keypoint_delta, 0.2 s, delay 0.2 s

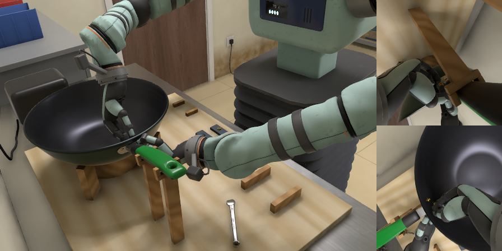R -143 381 543, 57 46 -68, -48 86 18, 0, tips 11 38 103, 18 45 105, 3 48 104. L -134 392 531, -86 -44 26, 36 -88 -30, 6, tips 15 -26 90, 15 -53 92, 5 -36 62. Base. Camera 1397, -4 56 83, 100 7 0

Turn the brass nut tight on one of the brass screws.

R501501498t500500499i499498500m500500500 L500500500498504501501496498t500500500i500500500m500500500 B500500500
